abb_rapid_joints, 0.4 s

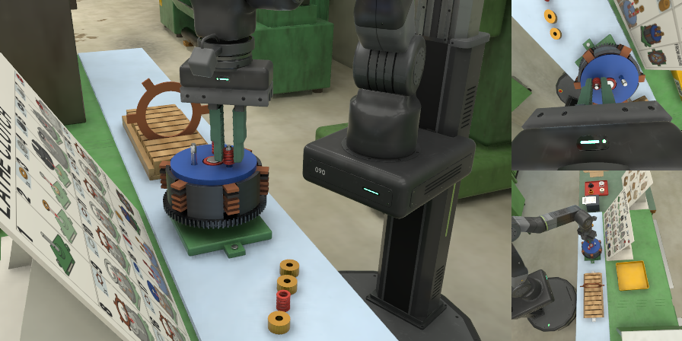R joints -16 33 79 0 69 -19, 563 79 127, -1 0 -100, 58 -81 0, 15. Torso joints 390. Base. Camera 1024 593 429, -64 -64 -43, -71 70 0
MoveAbsJ [-16.2,32.5,79.0,0.1,68.9,-19.5], vmax, fine, tool0;
g_MoveTo 15.1;
Set_torso [390.4];
Set_base [0.0,0.0,0.0];

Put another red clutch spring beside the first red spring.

MoveAbsJ [-17.5,32.1,72.8,0.1,75.4,-18.2], vmax, fine, tool0;
g_MoveTo 10.8;
Set_base [0.1,0.0,0.0];
